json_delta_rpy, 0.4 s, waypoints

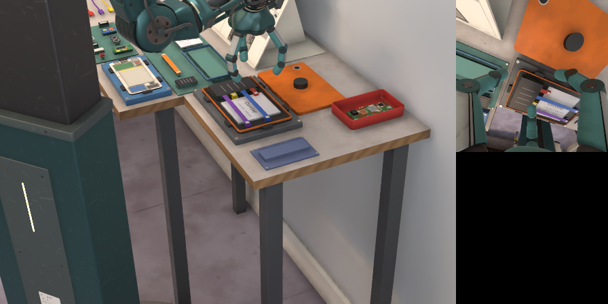R 442 -120 63, 0 0 -100, -71 -70 0, 88, tips 0 -55 152, 45 26 153, -44 25 152. Base. Camera -898 -744 836, 74 38 -56, 44 -90 -4

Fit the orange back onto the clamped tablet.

{"arm": {"position": {"x": 32.2, "y": -75.5, "z": 0.0}, "rotation": {"roll": -0.1, "pitch": 0.0, "yaw": -8.3}, "grip": 0.39, "thumb": {"thumb_x": 0.0, "thumb_y": 12.9, "thumb_z": -3.5}, "index": {"index_x": -17.1, "index_y": -9.8, "index_z": -14.2}, "middle": {"middle_x": 17.2, "middle_y": -9.7, "middle_z": -16.0}}, "base": {"forward": 0.5, "left": 0.0, "turn_left": 0.0}}
